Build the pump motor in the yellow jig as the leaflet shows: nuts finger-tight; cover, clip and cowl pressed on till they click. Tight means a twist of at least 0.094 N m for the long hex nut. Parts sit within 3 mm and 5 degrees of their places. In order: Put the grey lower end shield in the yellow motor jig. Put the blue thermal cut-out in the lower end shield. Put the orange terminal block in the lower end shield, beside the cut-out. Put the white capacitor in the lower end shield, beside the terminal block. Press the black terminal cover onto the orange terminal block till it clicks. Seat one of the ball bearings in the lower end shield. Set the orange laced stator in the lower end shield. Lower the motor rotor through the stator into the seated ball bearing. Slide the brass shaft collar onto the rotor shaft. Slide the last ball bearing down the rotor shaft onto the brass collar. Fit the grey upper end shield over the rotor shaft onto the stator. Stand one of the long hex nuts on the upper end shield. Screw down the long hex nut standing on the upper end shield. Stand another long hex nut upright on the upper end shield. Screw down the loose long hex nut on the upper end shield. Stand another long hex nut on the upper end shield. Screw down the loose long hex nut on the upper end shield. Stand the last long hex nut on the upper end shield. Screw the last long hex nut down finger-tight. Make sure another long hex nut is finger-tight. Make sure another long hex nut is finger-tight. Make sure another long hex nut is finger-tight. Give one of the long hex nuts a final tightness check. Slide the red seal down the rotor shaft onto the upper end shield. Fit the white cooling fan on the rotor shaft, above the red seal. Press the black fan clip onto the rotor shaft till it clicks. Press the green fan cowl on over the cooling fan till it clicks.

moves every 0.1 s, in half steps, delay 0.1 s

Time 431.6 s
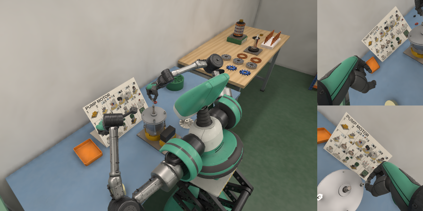C541 R485696487501600500422501562001t515535624i516557625m506544563r490542556l478542551e577655518 L442680404500600500563500422014t515473624i515432626m506456574r490460566l479460559e464690324

R441494437500536502500e412462429
R451520447500532500500
R468552467502522500500
R485566484
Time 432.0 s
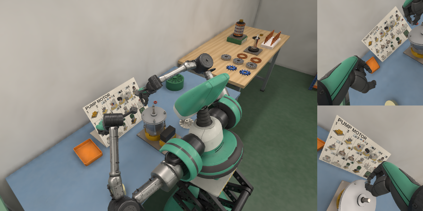C541 R473695475501600500440501580001t515535624i516557625m506544563r490542556l478542551e558648505 L442680404500600500563500422014t515473624i515432626m506456574r490460566l479460559e464689324

R495556495500504502500
R500534500
hold
R500502500
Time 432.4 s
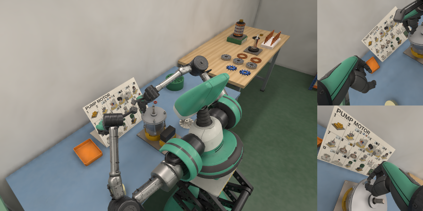C541 R471706473500600500444500583001t515535624i516557625m506544563r490542556l478542551e553650504 L442680404500600500562500422014t515473624i515432626m506456574r490460566l479460559e464689324

hold
hold
hold
R502502500
R500506500501500504500
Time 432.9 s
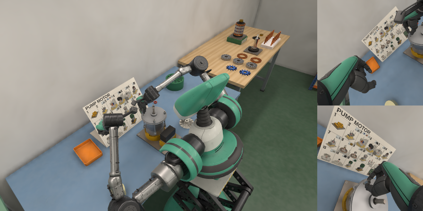C541 R471707473500600500444500583001t515535624i516557625m506544563r490542556l478542551e553650504 L442680404500600500563500422014t515473624i515432626m506456574r490460566l479460559e464689324

R500510500
R500510500
R500510500
R500510500
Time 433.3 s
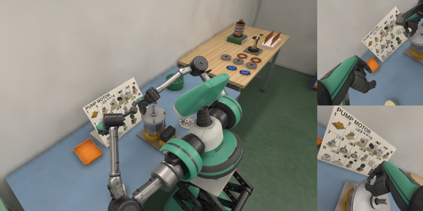C541 R471709473498600500444499583001t515535624i516557625m506544563r490542556l478542551e553651504 L442680404500600500563500422014t515473624i515432626m506456574r490460566l479460559e464689324

R500510500
R500498500
R502498500
hold
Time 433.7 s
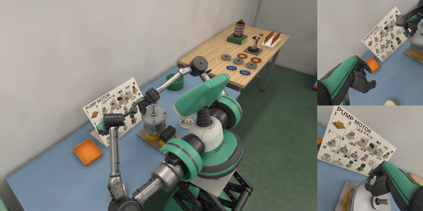C541 R471709473498600501444499583001t515535624i516557625m506544563r490542556l478542551e553651505 L442680404500600500563500422014t515473624i515432626m506456574r490460566l479460559e464689324

R500500500
hold
hold
hold
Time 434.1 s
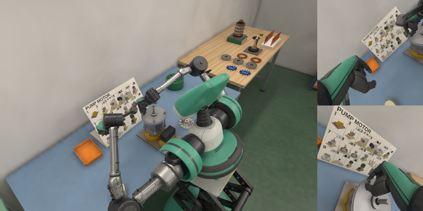C541 R471709473498600500444499583001t515535624i516557625m506544563r490542556l478542551e553651505 L442680404500600500563500422014t515473624i515432626m506456574r490460566l479460559e464689324

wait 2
R502500500499500504500
R502500500495500507500
R502502500495500507500
R502508500
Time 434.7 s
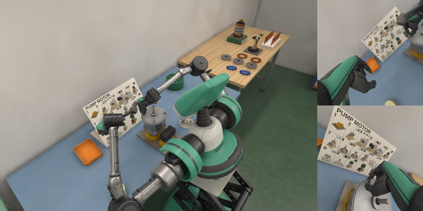C541 R471709472496600499444498583001t515535624i516557625m506544563r490542556l478542551e554651506 L442680404500600500562500422014t515473624i515432626m506456574r490460566l479460559e464689324

R502512500
R500498500
hold
hold
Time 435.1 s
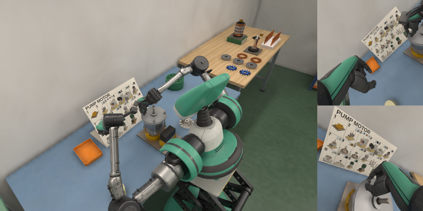C541 R471710472494600498444498583001t515535624i516557625m506544563r490542556l478542551e555652506 L442680404500600500563500422014t515473624i515432626m506456574r490460566l479460559e464689324

hold
hold
hold
hold
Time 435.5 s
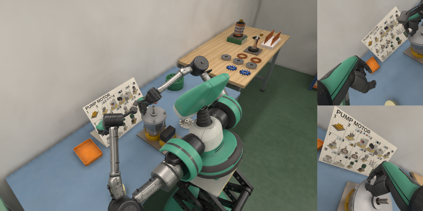C541 R471709472495600498444499583001t515535624i516557625m506544563r490542556l478542551e555652506 L442680404500600500563500422014t515473624i515432626m506456574r490460566l479460559e464689324

hold
hold
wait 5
Rt503513496i503485494m500501499r499501500
hold
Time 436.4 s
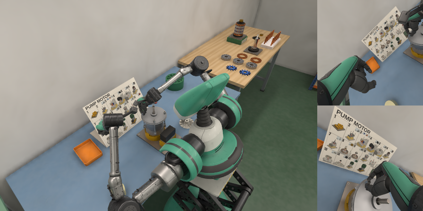C541 R471709472495600498444499583001t515535624i516557625m506544563r490542556l478542551e555652506 L442680404500600500563500422014t515473624i515432626m506456574r490460566l479460559e464689324

R502500502
R502502502
R502506502
R502510500
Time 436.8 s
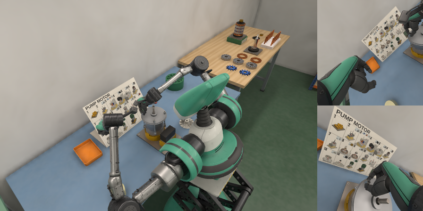C541 R471710473494600498444499583002t517534624i517557625m506545562r490543556l478542551e555652506 L442680404500600500563500422014t515473624i515432626m506456574r490460566l479460559e464689324

R500498500
hold
Rt500515495
hold
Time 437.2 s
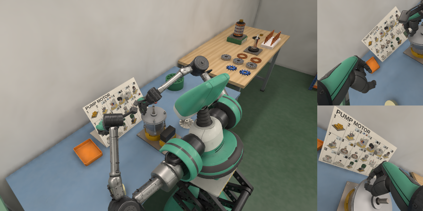C541 R471709473495600498444499583002t517534624i517556625m506545562r490543556l478542551e555652506 L442680404500600500563500422014t515473624i515432626m506456574r490460566l479460559e464689324

R502500500
hold
hold
hold
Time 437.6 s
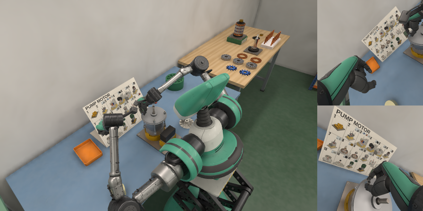C541 R471710473495600498444499583002t516534624i517557625m506545562r490543556l478542551e555652506 L442680404500600500563500422014t515473624i515432626m506456574r490460566l479460559e464689324

hold
hold
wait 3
R500498500
R500496500t502515495
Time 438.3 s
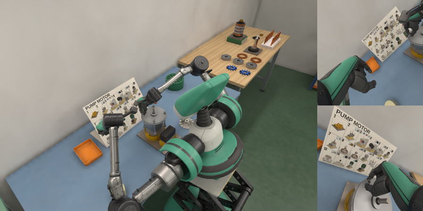C541 R471710473495600498444499583002t516534624i517557625m506545562r490543556l478542551e555652506 L442680404500600500563500422014t515473624i515432626m506456574r490460566l479460559e464689324

R500496502
R501496504
hold
hold
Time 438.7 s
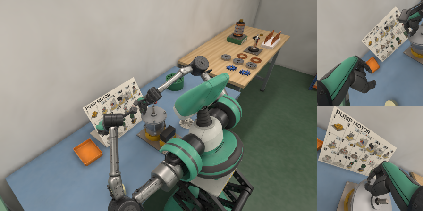C541 R471709473495600498444499583002t516534624i517557625m506545562r490543556l478542551e555652507 L442680404500600500563500422014t515473624i515432626m506456574r490460566l479460559e464689324

hold
R502500500
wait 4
R500500500
R500502500
R500504500
R502504500
R502506500
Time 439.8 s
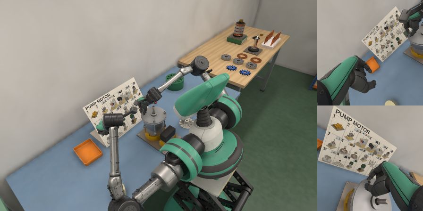C541 R471709473495600498444499583002t516534624i517557625m506545562r490543556l478542551e555652507 L442680404500600500563500422014t515473624i515432626m506456574r490460566l479460559e464689324

R500506500
R500508498t503515495
R500506498
R502506498
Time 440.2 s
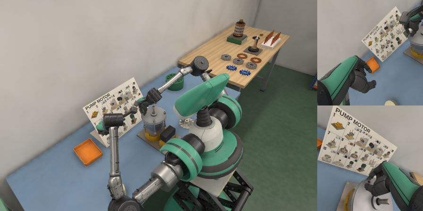C541 R471711473495600498444498583002t516534624i517557625m506545562r490543556l478542551e555652507 L442680404500600500563500422014t515473624i515432626m506456574r490460566l479460559e464689324

R500498500
R500498500
hold
hold
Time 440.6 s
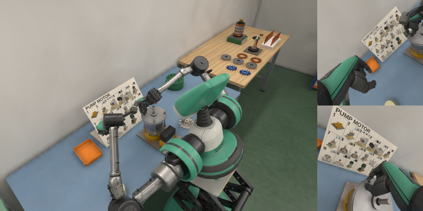C541 R471711473495600498444499583002t517534624i517557625m506545562r490543556l478542551e555652507 L442680404500600500563500422014t515473624i515432626m506456574r490460566l479460559e464689324

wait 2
R502500498t501508498i500492497
R503500495t500501500i500499500
R505500493t500499500i500501500
R505500493t500498500i501501500
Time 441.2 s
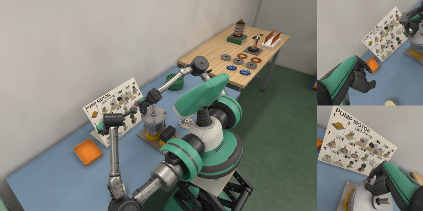C541 R471711473494600498444498583003t516534624i516559626m506545562r490543556l478542551e555652507 L442680404500600500563500422014t515473624i515432626m506456574r490460566l479460559e464689324

R505500493t500497500i500500499
R505500493t500496500i500500499
Rt500492500i500506499m500500502r500498502l500499501
R503500495t499491500i499509499m500497505r500499504l501498505
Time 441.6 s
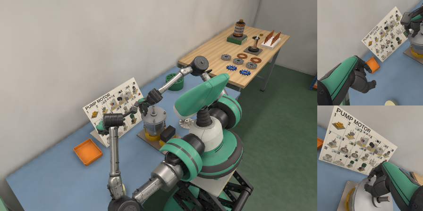C541 R472711472494600498444498583009t516531624i516564626m506545562r490543556l478542551e555652507 L442680404500600500563500422014t515473624i515432626m506456574r490460566l479460559e464689324

Ri499509499m500499506r501497505l500498504
Ri499505500m500500506r500499506l501498504
Ri499500500m500500506l501499505
Rm500500505r500501503
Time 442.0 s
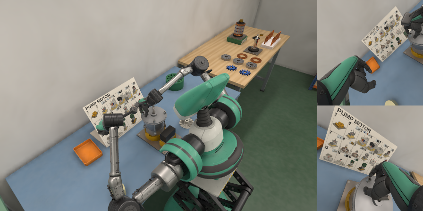C541 R472711471495600498444499583021t515523624i515573625m506544569r490540562l478539556e555652507 L442680404500600500563500422014t515473624i515432626m506456574r490460566l479460559e464689324

Ri500498500m500499503r500500502
Rm500500502r500500502l500500501
hold
R503500495
R505500491
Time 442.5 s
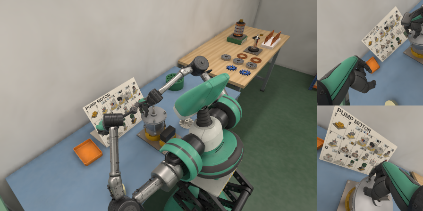C541 R472711471495600498444499583020t515523624i515571625m506543574r490540566l479539559e555652507 L442680404500600500563500422014t515473624i515432626m506456574r490460566l479460559e464689324

R506500489
R507498493
R512498498
R514500500i500497500
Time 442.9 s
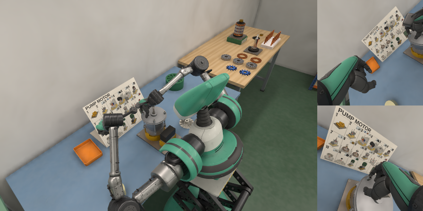C541 R473711470494600498444498583021t515523624i515574626m506543574r490540566l479539559e555652506 L442680404500600500563500422014t515473624i515432626m506456574r490460566l479460559e464689324

R514500498i500496500
R514500496i500494500
R511498492i500493499
R509498491
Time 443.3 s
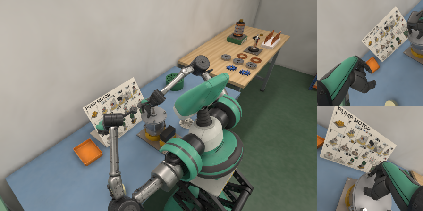C541 R476711470495600498444498583021t515523624i515575626m506543574r490540566l479539559e556651507 L442680404500600500562500422014t515473624i515432626m506456574r490460566l479460559e464689324

R506498487i501493499
R504498485i501493499
R501498484
R495500485
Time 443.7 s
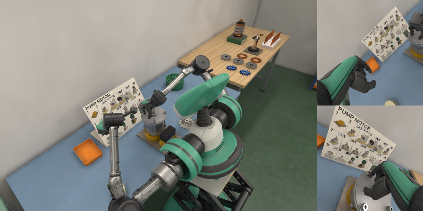C541 R477711468495600498445499583019t515523624i515570625m506543574r490540566l479539559e556651507 L442680404500600500563500422014t515473624i515432626m506456574r490460566l479460559e464689324

R492500487
R490500489i501500500
R489500494i501503500
R488500498i500504501
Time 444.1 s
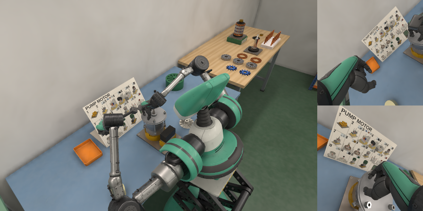C541 R476711465495600498444498583017t515523624i516565624m506543574r490540566l479539559e554651505 L442680404500600500563500422014t515473624i515432626m506456574r490460566l479460559e464689324

R488500502i500505501
R488500504i499506501
R489502508i499507501
R489502510i499508501
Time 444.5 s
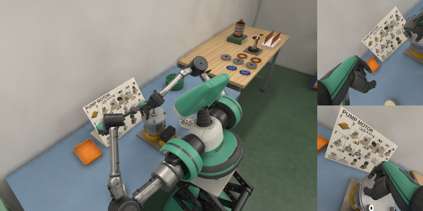C541 R474711465494600498444498583017t515523624i516566625m506543574r490540566l479539559e553651504 L442680404500600500563500422014t515473624i515432626m506456574r490460566l479460559e464689324

R494502513i499509501
R496502515i498510501
R499500516i498509501
R503500516i498506501
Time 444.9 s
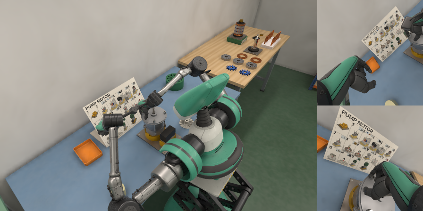C541 R472711467495600498444499583020t515523624i516573625m506543574r490540566l479539559e553652505 L442680404500600500563500422014t515473624i515432626m506456574r490460566l479460559e464689324

R508500513i498503500
R509500509i499499500
R509500507i500495499
R509500505
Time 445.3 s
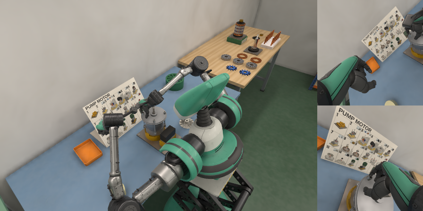C541 R473711470494600498444499583022t515523624i514577626m506543574r490540566l479539559e554652506 L442680404500600500562500422014t515473624i515432626m506456574r490460566l479460559e464689324

R511498502i501495499
R512498498i501495500
R513498494i501494500
R513500492i501494500
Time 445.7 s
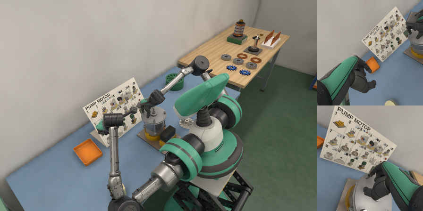C541 R475711470495600498444499583021t515523624i515575626m506543574r490540566l479539559e556652507 L442680404500600500562500422014t515473624i515432626m506456574r490460566l479460559e464689324

R509500491i501493499
R504500487
R504498485i501493499
R501498484
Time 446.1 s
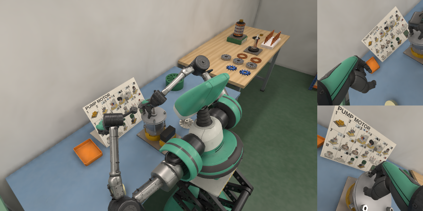C541 R477711469495600498445499583020t515523624i514573625m506543574r490540566l479539559e556652507 L442680404500600500562500422014t515473624i515432626m506456574r490460566l479460559e464689324

R495498485
R492500487
R490502489
R489502494i500502500
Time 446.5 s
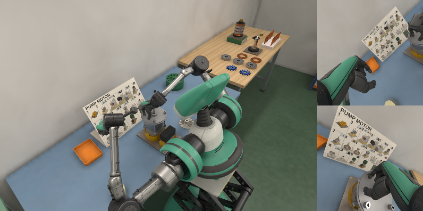C541 R477711466494600498444498583017t515523624i516565625m506543574r490540566l479539559e555651506 L442680404500600500563500422014t515473624i515432626m506456574r490460566l479460559e464689324

R488500498i500504501
R488500500i500505501
R488500504i499507501
R489502508i499507501
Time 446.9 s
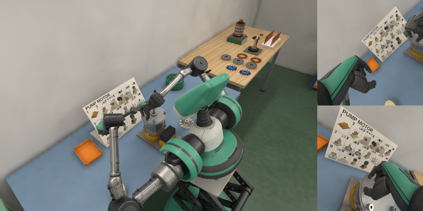C541 R474711465494600498444498583017t515523624i516566625m506543574r490540566l479539559e553651504 L442680404500600500563500422014t515473624i515432626m506456574r490460566l479460559e464689324

R490502512i499508501
R494502513i498509501
R498500514e506496501
R500500514i498506500
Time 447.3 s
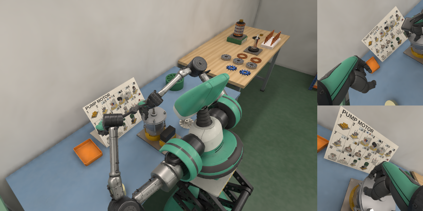C541 R472711466495600498444499583019t515523624i516571625m506543574r490540566l479539559e552652505 L442680404500600500563500422014t515473624i515432626m506456574r490460566l479460559e464689324

R505500515
R508500515
R510500513i499500500
R509498509i499498500
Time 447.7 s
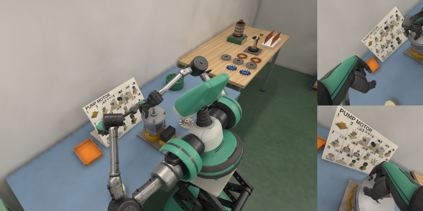C541 R473711469495600498444499583022t515523624i514577625m506543574r490540566l479539559e554652505 L442680404500600500562500422014t515473624i515432626m506456574r490460566l479460559e464689324

R511498504i500496500
R511500502i501496500
R512500498i501496500
R512500496i501495500
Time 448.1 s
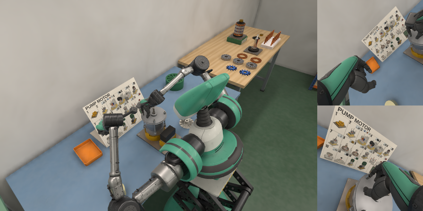C541 R475711470494600498444498583022t515523624i515575626m506543574r490540566l479539559e556652507 L442680404500600500562500422014t515473624i515432626m506456574r490460566l479460559e464689324

R511498492i501494499
R509498491i501493499
R506498487i501494499
R504500485
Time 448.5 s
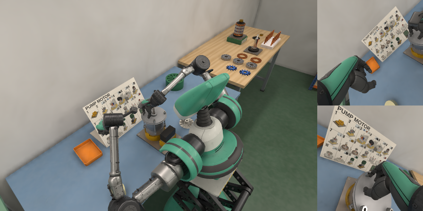C541 R477711469494600498445498583021t515523624i515573625m506543574r490540566l479539559e557651507 L442680404500600500563500422014t515473624i515432626m506456574r490460566l479460559e464689324

R501500484i501494499
R495500483
R493500485i501496500
R490500487l500500501
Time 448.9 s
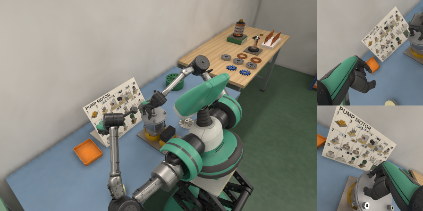C541 R477711467495600498445499583018t515523624i515568624m506543574r490540566l479539559e555651506 L442680404500600500562500422014t515473624i515432626m506456574r490460566l479460559e464689324

R487502494i500501501
R488500498
R488500500i499504500
R488500504i499506501
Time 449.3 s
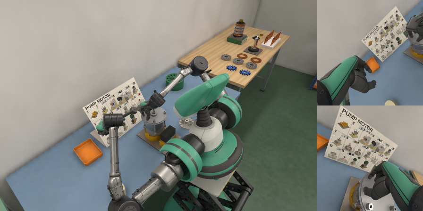C541 R475711465495600498444499583016t515523624i516565625m506543574r490540566l479539560e553651504 L442680404500600500563500422014t515473624i515432626m506456574r490460566l479460559e464689324

R489502508i499507501
R489502510i499509501
R494502513i499510501
R498500514i499508501
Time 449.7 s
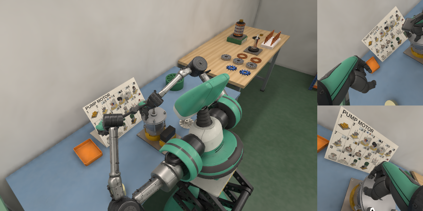C541 R472711466495600498444498583018t515523624i516568625m506543574r490540566l479539560e552651504 L442680404500600500563500422014t515473624i515432626m506456574r490460566l479460559e464689324

R501500516i498507500
R502500514
R506500513i498503500
R510500513i499499500
